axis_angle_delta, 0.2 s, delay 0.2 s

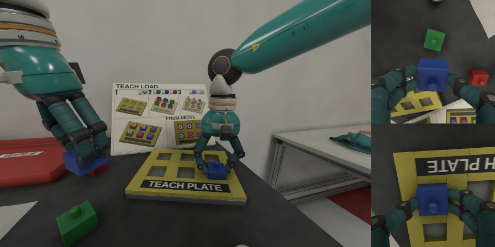R 487 -46 45, 0 2 -100, -1 100 2, 38, tips 0 -28 145, 12 27 147, -12 27 146. L 374 200 139, 15 -7 -99, 34 94 -1, 38, tips 0 27 145, 12 -28 146, -12 -28 146. Base. Head 5 15. Camera 201 8 235, 96 8 -26, 9 -100 0

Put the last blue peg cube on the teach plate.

right rotation: -0.05 -0.23 -0.97 0.1; gripper: 3.7; thumb: 0.0 -0.1 0.0; index: 0.0 0.1 0.0; middle: 0.0 0.1 0.0
left position: 0.0 0.0 0.0; gripper: 2.3; thumb: 0.0 -1.9 -0.7; index: 0.0 1.6 -0.4; middle: 0.0 1.6 -0.4
base: 0.0 0.0 0.0
